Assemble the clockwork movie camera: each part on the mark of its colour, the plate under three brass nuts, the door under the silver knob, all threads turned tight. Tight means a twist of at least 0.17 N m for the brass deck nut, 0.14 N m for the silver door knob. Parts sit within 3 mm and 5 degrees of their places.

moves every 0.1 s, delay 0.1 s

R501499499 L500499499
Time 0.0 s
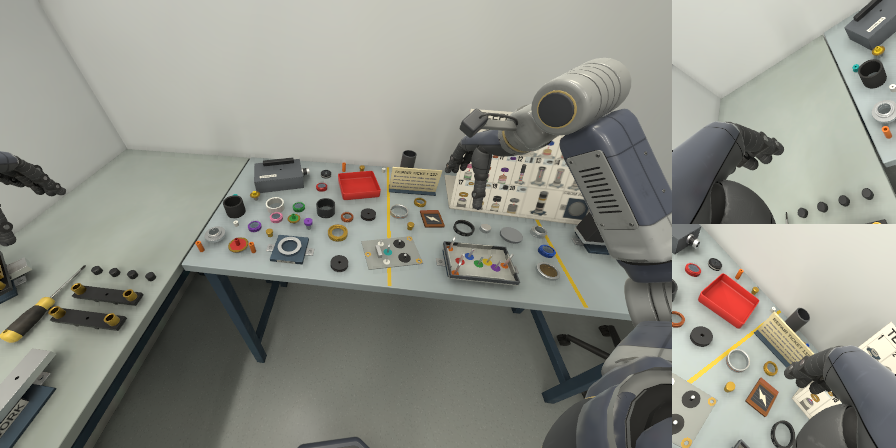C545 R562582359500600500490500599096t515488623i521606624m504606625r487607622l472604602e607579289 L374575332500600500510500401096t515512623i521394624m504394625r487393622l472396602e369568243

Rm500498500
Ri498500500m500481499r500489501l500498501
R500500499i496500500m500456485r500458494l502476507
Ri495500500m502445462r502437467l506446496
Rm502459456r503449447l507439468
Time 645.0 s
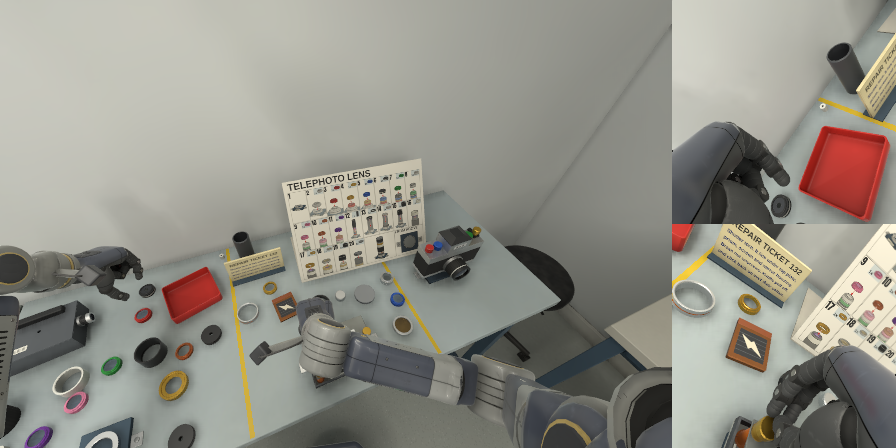C545 R483655317499600501476499597010t516542619i525566625m506568625r490541563l478540556e565627279 L387627331500600500494500400021t515478625i515428626m506456574r490460566l479461560e390614238

Rt499469504i499505500r500500502
R501506498t499480502l500500502
Rt499500500i500499500
Rt500508500
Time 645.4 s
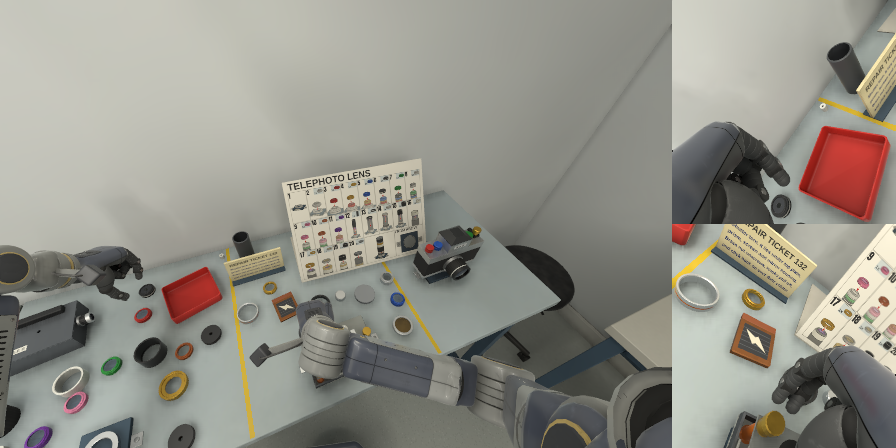C545 R483657316500600500476500597047t515512624i524573625m506573625r490540566l478540558e565627279 L387627331500600500494500400021t515478625i515428626m506456574r490460566l479461560e391614238

Rl501500501
hold
Rt500502500
Rl500499501
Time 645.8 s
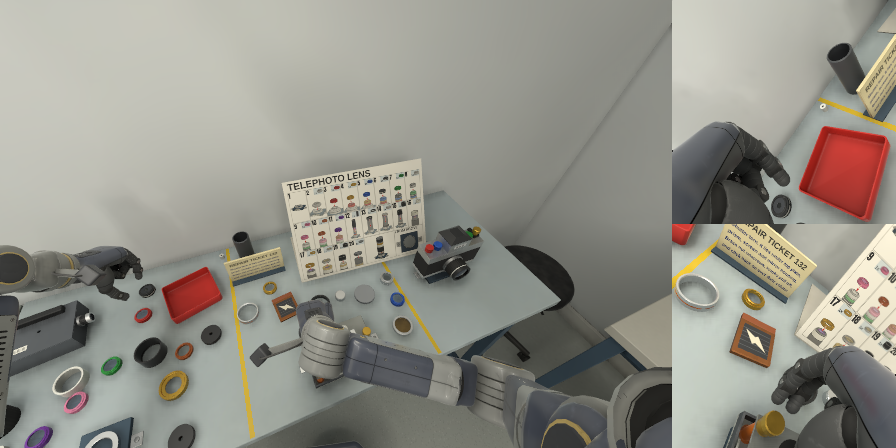C545 R483657316500600500475500597038t515520624i524573625m506573625r490540566l478539560e565627279 L387627331500600500494500400021t515478625i515428626m506456574r490460566l479461560e390614238

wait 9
R501499499500493500500
R501499499500486500500
R502500499500484500500
R502500499500484500500
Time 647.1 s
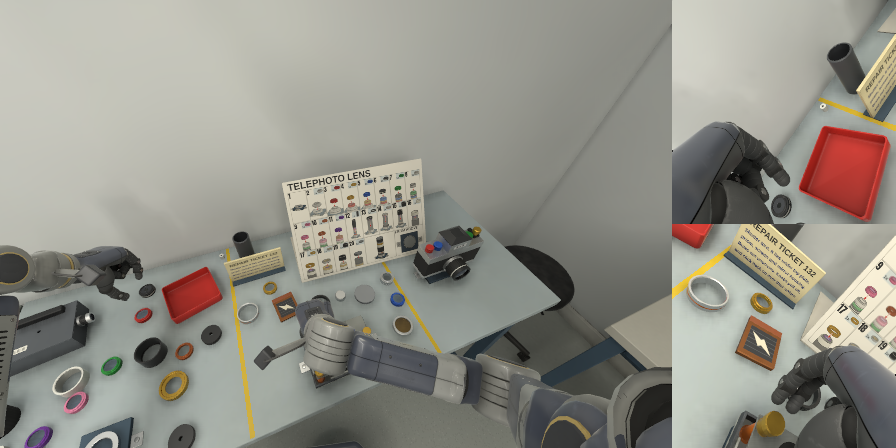C545 R483657316500600500466500594038t515520624i524573625m506573625r490540566l478539560e568626279 L387627331500600500494500400021t515478625i515428626m506456574r490460566l479461560e391614238

R501500499500484500500e516489509
R501499499500484500500
R501499499500484500500
R501499499500484501500
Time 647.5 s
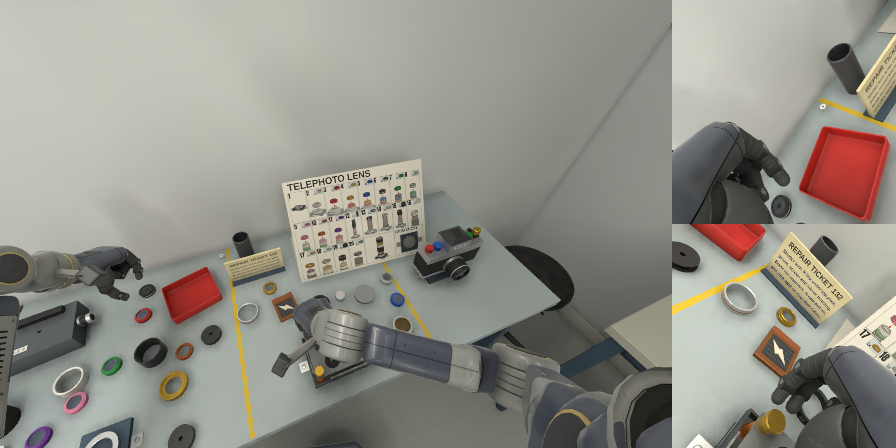C545 R483657316501600500441500581038t515520624i524573625m506573625r490540566l478539560e576621283 L387628331500600500494500400021t515478625i515428626m506456574r490460566l479461560e391614238

R501500500500484501500
R501500500500484500500
R501499499500484500500
R501499500500486500500
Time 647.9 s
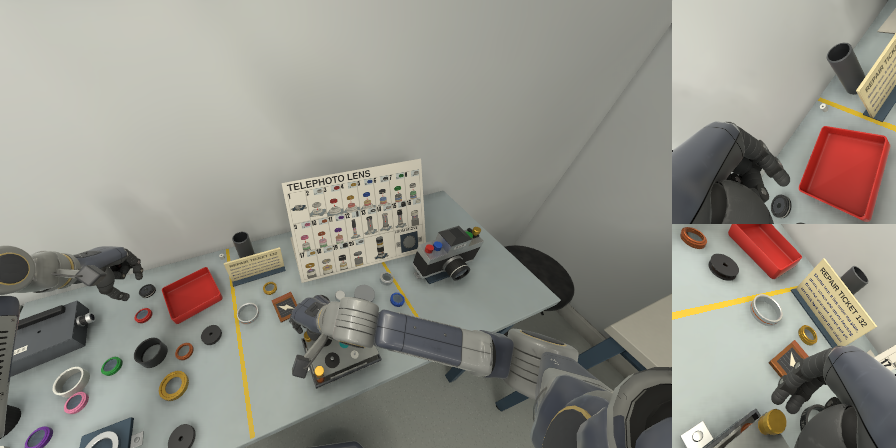C545 R483657316501600500423500564038t515520624i524573625m506573625r490540566l478539560e581615288 L387627331500600500494500400021t515478625i515428626m506456574r490460566l479461560e390614238

R501500500500492500500
hold
hold
hold
